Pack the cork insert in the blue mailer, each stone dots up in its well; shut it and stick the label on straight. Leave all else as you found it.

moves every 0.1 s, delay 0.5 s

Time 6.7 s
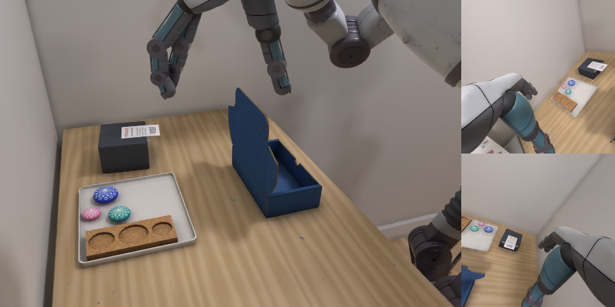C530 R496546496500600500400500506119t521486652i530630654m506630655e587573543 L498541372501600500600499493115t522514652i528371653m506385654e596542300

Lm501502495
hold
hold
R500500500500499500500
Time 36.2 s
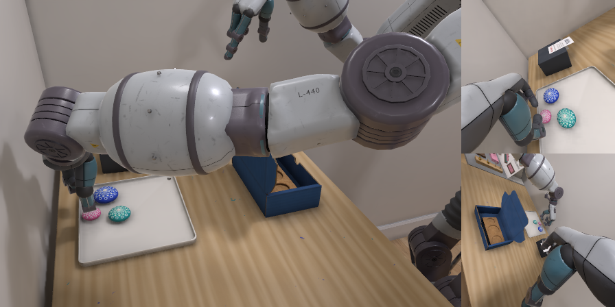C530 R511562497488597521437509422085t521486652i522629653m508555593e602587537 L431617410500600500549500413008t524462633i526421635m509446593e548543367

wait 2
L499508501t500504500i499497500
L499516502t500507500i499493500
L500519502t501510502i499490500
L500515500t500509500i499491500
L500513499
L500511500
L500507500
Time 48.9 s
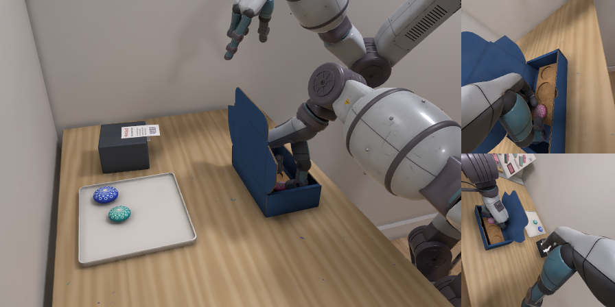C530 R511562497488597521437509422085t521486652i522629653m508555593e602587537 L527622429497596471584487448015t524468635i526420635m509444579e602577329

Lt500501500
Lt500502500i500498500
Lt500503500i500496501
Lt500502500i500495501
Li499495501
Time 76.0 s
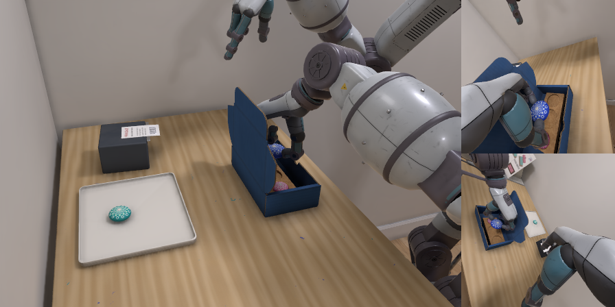C530 R511562497488597521437509422085t521486652i522629653m508555593e602587537 L525609442500600500585500447025t524474634i525411635m509445579e602578330

L499525500
L500520500e505502499
L500514500
hold
L501502500
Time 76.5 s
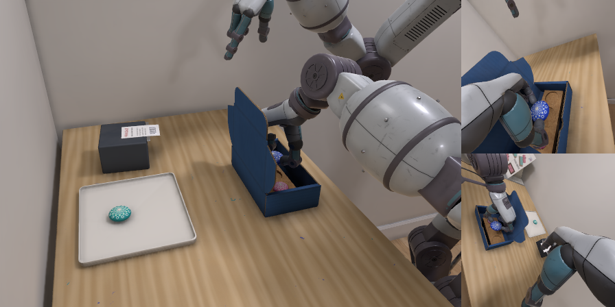C530 R511562497488597521437509422085t521486652i522629653m508555593e602587537 L524616442500600500585500447025t524474634i525411635m509445579e605580330

hold
hold
hold
L501500496
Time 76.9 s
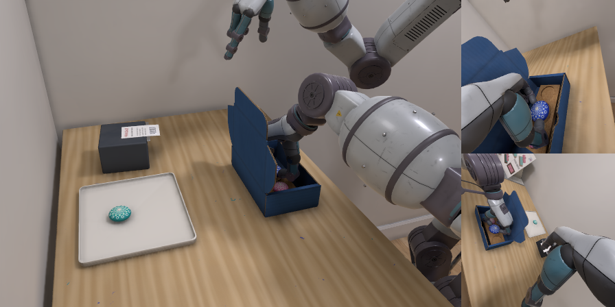C530 R511562497488597521437509422085t521486652i522629653m508555593e602587537 L524622442500600500585500447025t524474634i525411635m509445579e606581331

L503500491
L504500488
L504500488
L503500488
L503500490
L502500494
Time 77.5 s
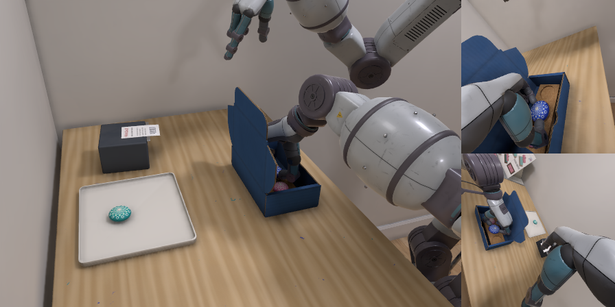C530 R511562497488597521437509422085t521486652i522629653m508555593e602587537 L524622441500600500585500447025t524474634i525411635m509445579e607580329

hold
L499500502
L498500504
hold
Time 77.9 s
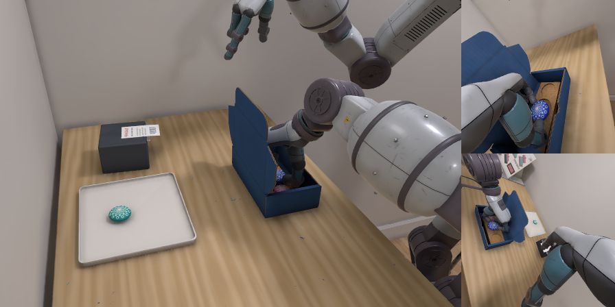C530 R511562497488597521437509422085t521486652i522629653m508555593e602587537 L526622436500600500585500447025t524474634i525411635m509445579e610578325

hold
L500500500
hold
hold
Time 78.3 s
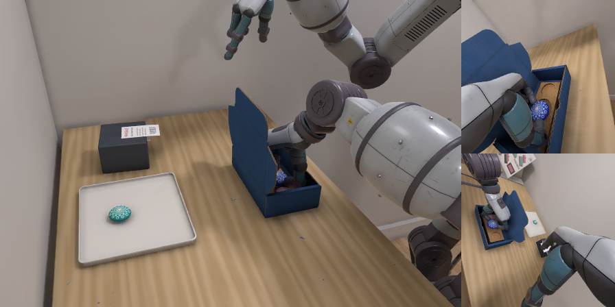C530 R511562497488597521437509422085t521486652i522629653m508555593e602587537 L526622435500600500585500447025t524474634i525411635m509445579e610578325

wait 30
L500500502
L500501503
hold
hold
hold
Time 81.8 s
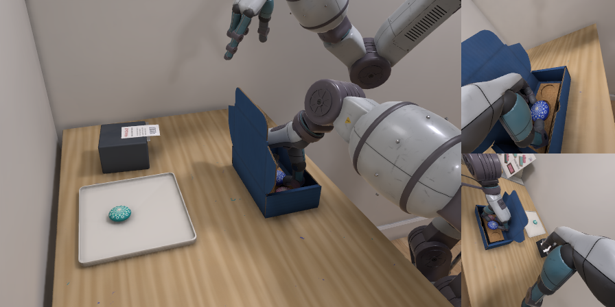C530 R511562497488597521437509422085t521486652i522629653m508555593e602587537 L526623436500600500585500447025t524474634i525411635m509445579e609578325

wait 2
Lt500497499i500504498
L500499500t501500500i500501500
Lt500501500i500499500
hold
Lt500502500i500498500
Lt499503500i499496500m500501505
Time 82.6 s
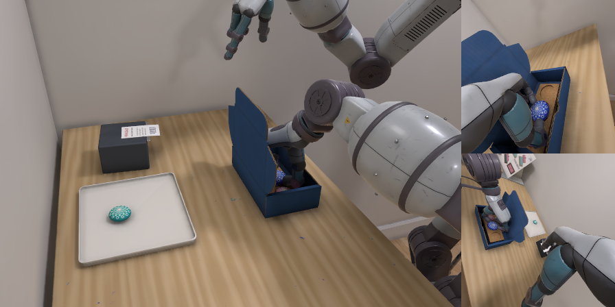C530 R511562497488597521437509422085t521486652i522629653m508555593e602587537 L526623437500600500585500447025t524474634i525411635m509445579e609579326

Lt500502500m500502509
Li500498500m500502509
Lm500500508
Lm500499505
L500492500
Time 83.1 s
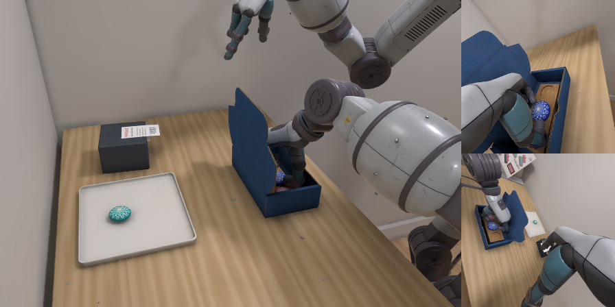C530 R511562497488597521437509422085t521486652i522629653m508555593e602587537 L526623437500600500585500447028t525475634i525410635m509445579e609579326

L500479500m500500502
L501468497
L505462490
L511467476
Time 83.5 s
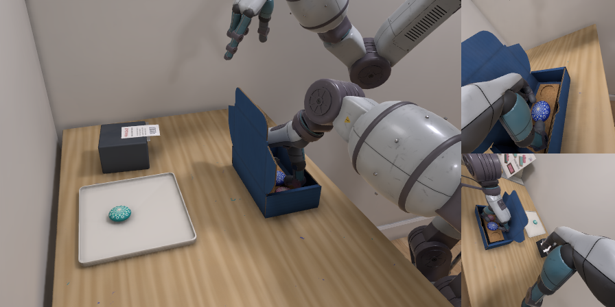C530 R511562497488597521437509422085t521486652i522629653m508555593e602587537 L526623437500600500585500447030t525477634i525407635m509446590e609579326

L518479459
L525492447e530464447
L527497442
L526498442
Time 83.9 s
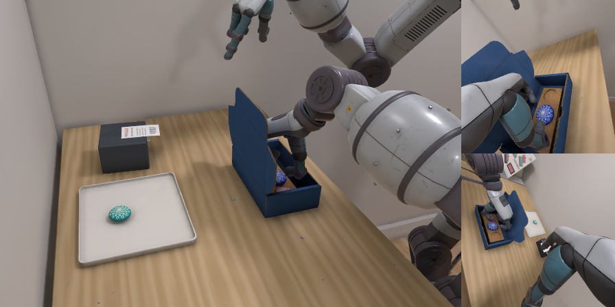C530 R511562497488597521437509422085t521486652i522629653m508555593e602587537 L526613436499600500585501447030t525477634i525407635m509446593e607576323

L525498443500501499500
L515498445
L499499445
L478500453
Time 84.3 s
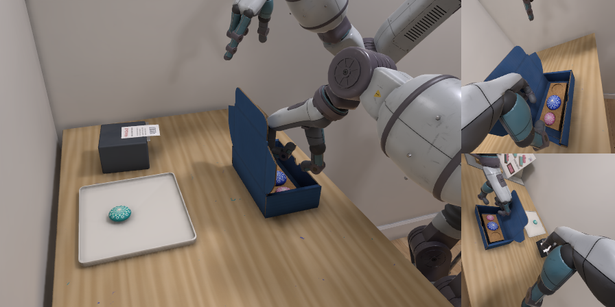C530 R511562497488597520437509422085t521486652i522629653m508555593e602587537 L534605418499600500585501447030t525477634i525407635m509446593e618562303

L457501465
L444502477
L439502485
L439502496
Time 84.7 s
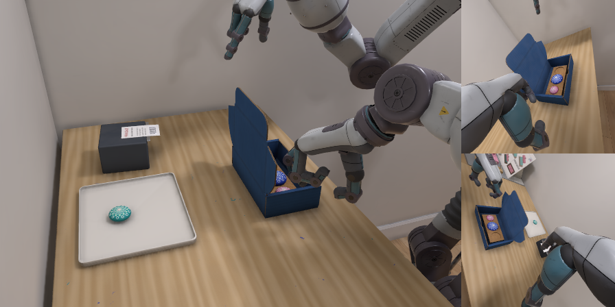C530 R511562497488597520437509422085t521486652i522629653m508555593e602587537 L542604395499600500584501446030t525477634i525407635m509446593e631538285

L440502508
L441502518
L442502524
L442502526
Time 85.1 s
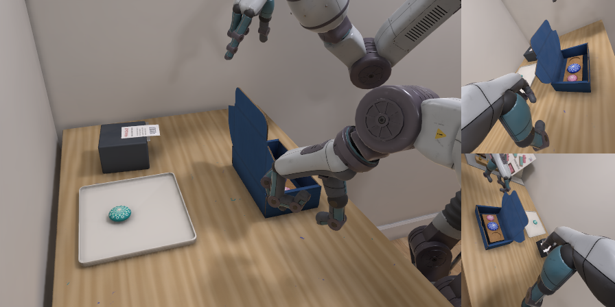C530 R511562497488597521437509423085t521486652i522629653m508555593e602587537 L524605381500600500584500446030t525477634i525407635m509446593e624538286

L443503527e454518541
L443502527e454512542
L444502527
L444503527
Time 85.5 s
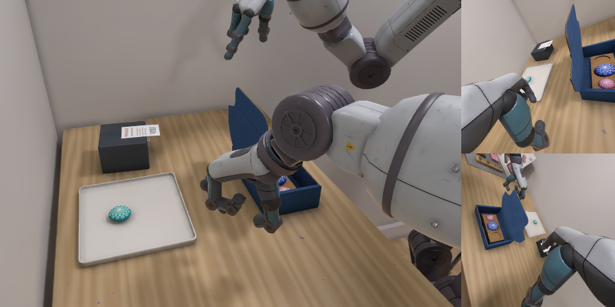C530 R511562497488597521437509423085t521486652i522629653m508555593e602587537 L499606384501600501584500446030t525477634i525407635m509446593e606551300

L443503526
L446506525
L452512522
L467519516
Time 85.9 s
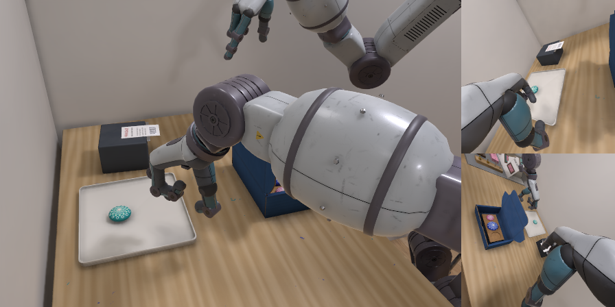C530 R511562497488597521437509423085t521486652i522629653m508555593e602586537 L475607395501600501584500446030t525477634i525407635m509446593e587557318

L484522508
L497520502
hold
L501503499
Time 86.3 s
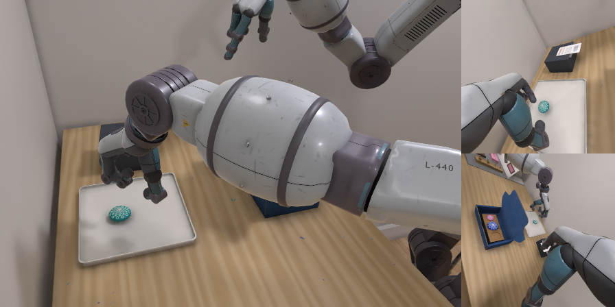C530 R511562497488597521437509423085t521486652i522629653m508555593e602587537 L452609406501600501584499446030t525477634i525407635m509446593e570557338

hold
hold
hold
hold
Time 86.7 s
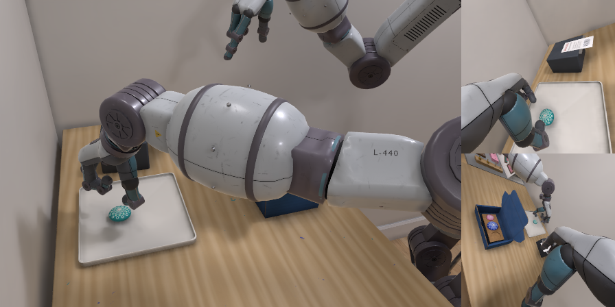C530 R511562497488597521437509422085t521486652i522629653m508555593e602587537 L445617409501600500584500446030t525477634i525407635m509446593e568558343

L500500500
hold
hold
hold
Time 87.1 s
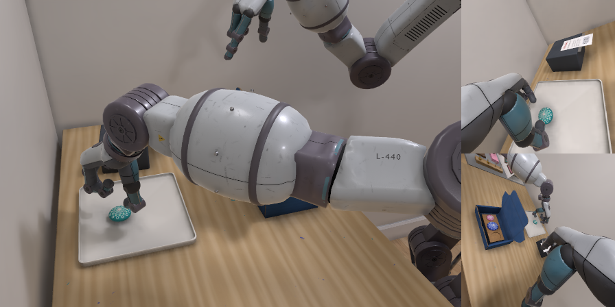C530 R511562497488597521437509422085t521486652i522629653m508555593e602587537 L445617409500600500584500446030t525477634i525407635m509446593e568559343

hold
L500508501t499501502i499499502
L499516502
L499520502
L498515501
L499513501
L500511501
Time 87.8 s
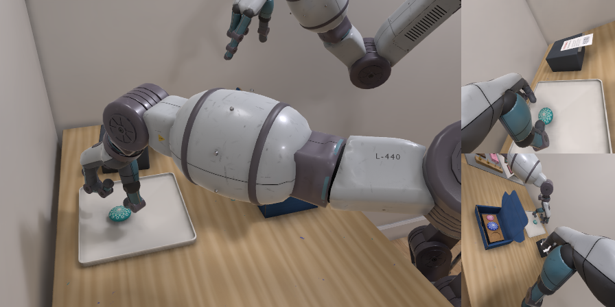C530 R511562497488597521437509422085t521486652i522629653m508555593e602587537 L445618409500600500584500446030t525477634i524407636m509446593e568559344

L500507500
hold
hold
L500501500
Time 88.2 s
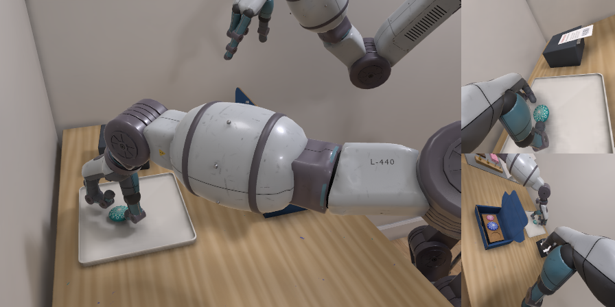C530 R511562497488597521437509422085t521486652i522629653m508555593e602587537 L445625409500600500584500446031t524478636i524406637m509446593e568561346

hold
hold
hold
hold
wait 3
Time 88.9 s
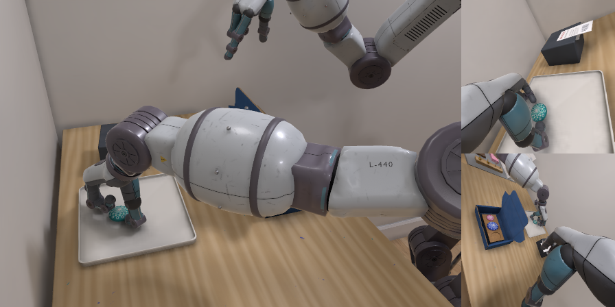C530 R511562497488597521437509422085t521486652i522629653m508555593e602587537 L445627409500600500584500446031t524478636i524407637m509446593e568561347

hold
Li500500501
hold
hold
Li500499501
hold
hold
hold
L500502500
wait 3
Li499499500
hold
Lt500497497i500502497
Lt500495498i501505498
Lt500495498i501505498
L499500500i500504499
Li500505500
Li501505500
Lt500496500i500501500
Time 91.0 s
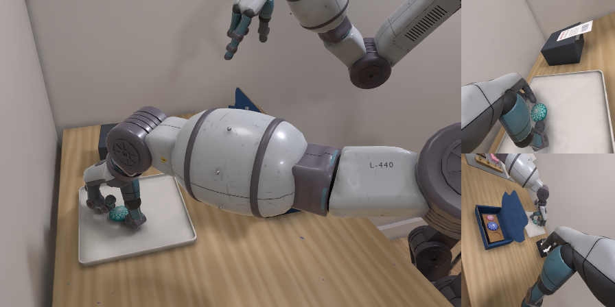C530 R511562497488597521437509422085t521486652i522629653m508555593e602587537 L445627409500600500584500446028t524476634i524408636m509446593e568562347

Lt500498499i500501499
Lt501495498i501503498m500500497
Lt501494498i501507498m500501496
L500497500
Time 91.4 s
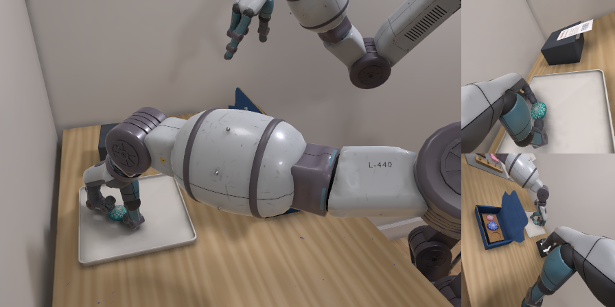C530 R511562497488597521437509422085t521486652i522629653m508555593e602587537 L445627409500600500584500446023t524473633i525413635m509446593e568561347

L501491500t501494499i501507498m500500496
L502481499t501493499i501507498m500500496e499493490
L504470498m500500496
L515467493m500500496
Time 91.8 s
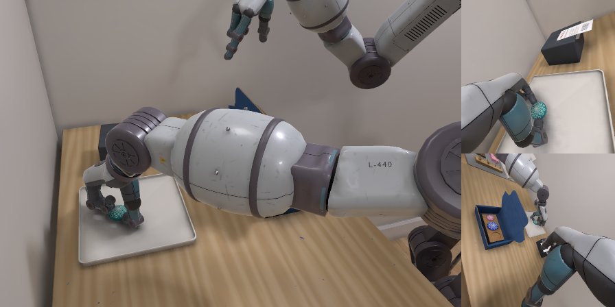C530 R511562497488597521437509422085t521486652i522629653m508555593e602587537 L445627409500600500584500446021t524471633i525413635m509446590e568561347

L535477484
L552488476m500500496
L558492473
L558492472
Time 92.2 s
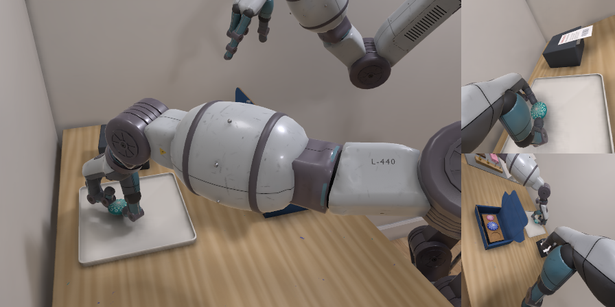C530 R511562497488597521437509422085t521486652i522629653m508555593e602587537 L445620409499600500584500446020t524471634i525414635m509447586e568559344

L558494473t500492497i501507498m500499498
L557494474e544486454
L557493474e543481455
L558493473m500498499e544477457
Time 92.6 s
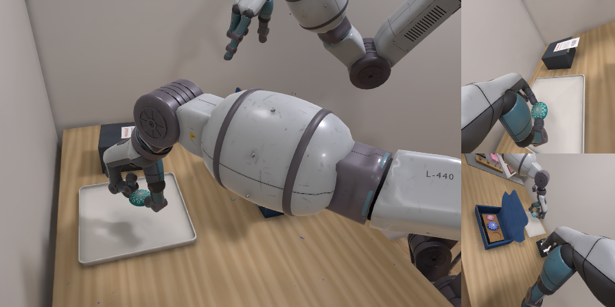C530 R511562497488597520437509422085t521486652i522629653m508555593e602587537 L463612401499600500584501446020t524471634i525415635m509447581e581560326

L558495473e545474459
L558493476e544468461
L560495482
L562496492
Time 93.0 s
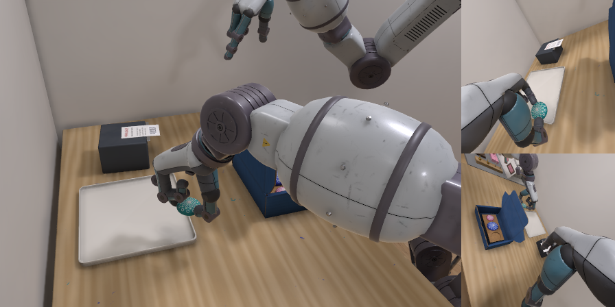C530 R511562497488597520437508422085t521486652i522629653m508555593e602587537 L487608390498600500584501446020t524470634i525415635m509446579e600555307

L561497505
L560498516
L558500524
L545500533501500500500
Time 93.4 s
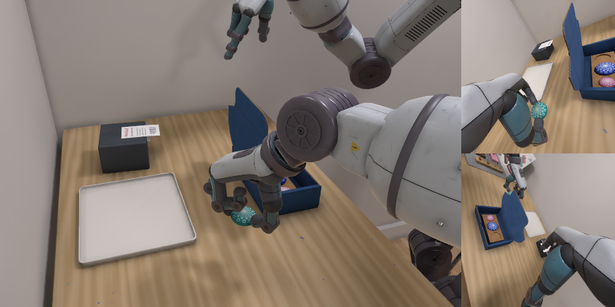C530 R511562497488597520437509422085t521486652i522629653m508555593e602587537 L512606380499600500584501446021t524470634i525415635m509444579e619542290

L522501546501499501500
L499501556502499502500
L484502560502499502500
L476501559502499503500
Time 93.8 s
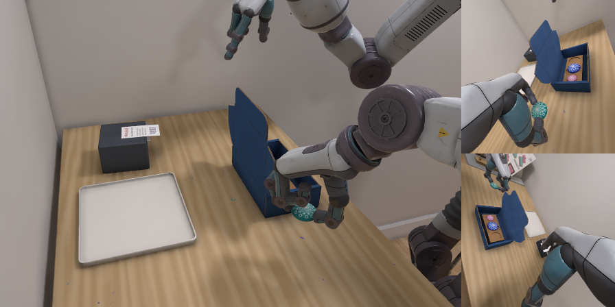C530 R511562497488597520437509422085t521486652i522629653m508555593e602587537 L537604385499600500584501446021t524470634i525415635m509444579e631533283

L476501558502500503500e468551551
L477502558502500503500e468543552
L477502558502499504500e470539554
L477501556502499504500
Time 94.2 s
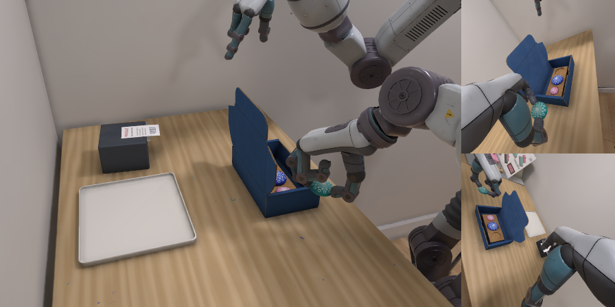C530 R511562497488597521437509423085t521486652i522629653m508555593e602587537 L540605407496600502585504448021t524470634i525415635m509444579e627554295

L479502553502499503500
L482504544502499503500
L488509529
L494511514
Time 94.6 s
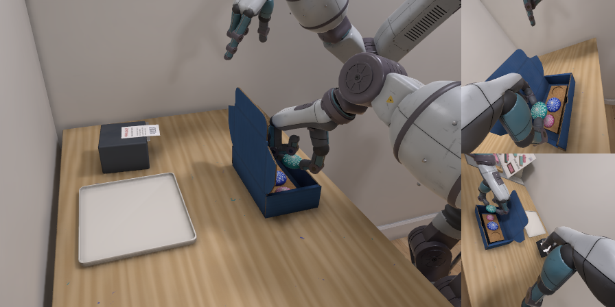C530 R511562497488597521437509423085t521486652i522629653m508555593e602586537 L529605431492600505585509448021t524470634i525415635m509444579e613574317

L498506504
hold
hold
L500500500500500501500
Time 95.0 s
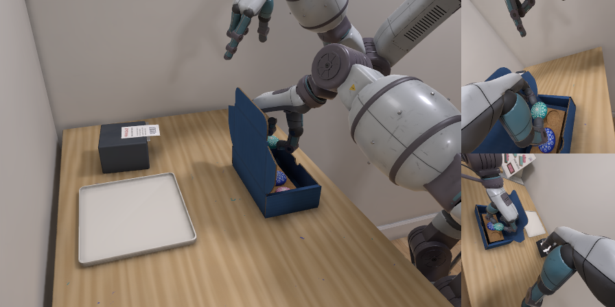C530 R511562497488597521437509423085t521486652i522629653m508555593e602587537 L522607450489599507585513450021t524470634i525415635m509444579e606583335

hold
hold
hold
hold
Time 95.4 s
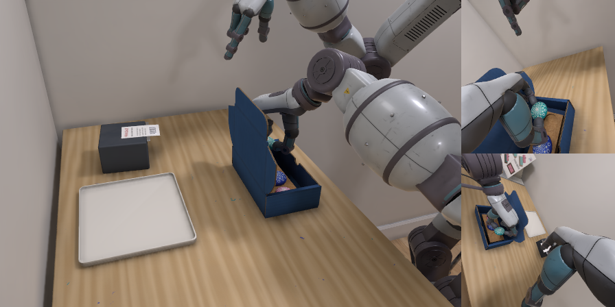C530 R511562497488597521437509422085t521486652i522629653m508555593e602587537 L521609451488599507585514450021t524470634i525415635m509444579e606584337

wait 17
L500512498
L499525497500501500500
L500531498
L499528499
L500521500e505502499
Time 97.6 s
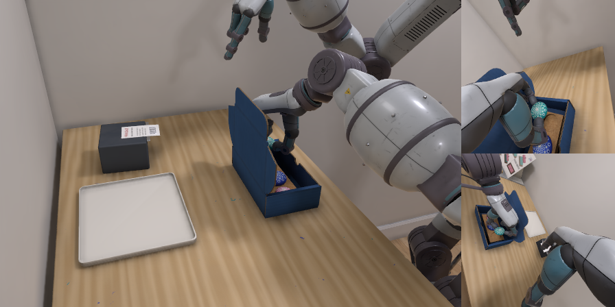C530 R511562497488597521437509422085t521486652i522629653m508555593e602587537 L521609451488599507585514450021t524470634i525415635m509444579e606584337

L500515500
hold
L500504500
hold
